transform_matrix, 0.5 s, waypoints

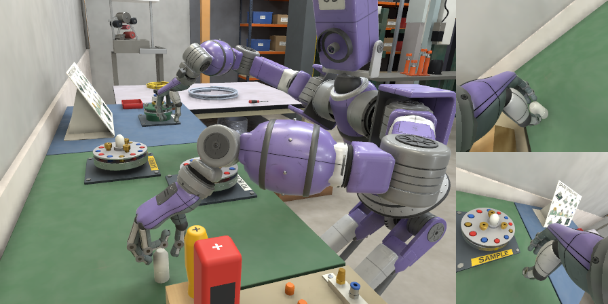R 556 -318 151, 0 0 -100, 70 -72 0, 38, tips 15 20 124, 24 74 126, 6 74 125, -10 40 66. L 658 278 59, 0 0 -100, -100 0 0, 31, tips 15 -23 125, 24 -68 125, 6 -70 125, -10 -40 66. Base. Camera 702 799 436, -28 -90 -34, -96 29 2
right matrix: 0.718 0.696 -0.004 0.556 0.696 -0.718 0.003 -0.318 -0.001 -0.005 -1.000 0.151; gripper: 0.038; thumb: 0.015 0.020 0.124; index: 0.024 0.074 0.126; middle: 0.006 0.074 0.125; ring: -0.010 0.040 0.066
left matrix: 0.001 -1.000 0.002 0.658 -1.000 -0.001 -0.003 0.278 0.003 -0.002 -1.000 0.059; gripper: 0.031; thumb: 0.015 -0.023 0.125; index: 0.024 -0.068 0.125; middle: 0.006 -0.070 0.125; ring: -0.010 -0.040 0.066
base: 0.000 0.000 0.000

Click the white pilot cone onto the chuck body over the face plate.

right thumb: 0.014 0.020 0.124; index: 0.024 0.074 0.125
left matrix: -0.001 -1.000 0.003 0.658 -1.000 0.001 -0.003 0.278 0.003 -0.003 -1.000 0.053; gripper: 0.007; thumb: 0.015 -0.026 0.124; index: 0.024 -0.063 0.126; middle: 0.006 -0.060 0.125
